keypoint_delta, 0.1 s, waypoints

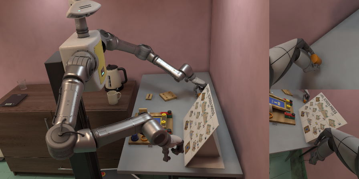R 89 770 815, 0 100 0, 76 0 65, 17, tips 16 27 122, 17 75 123, 7 47 80, -11 43 71. L 400 889 1553, 0 100 0, -99 0 17, 20, tips 15 -26 134, 17 -76 136, 7 -47 80, -11 -43 72. Base. Camera 922, -5 45 89, 99 11 0

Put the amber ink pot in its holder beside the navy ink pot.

R500500499500500500499500501t501501500i500500500m500500500r500500500 L500500500517500497483500503t501485497i501514497m500500496r500500497 B500500500
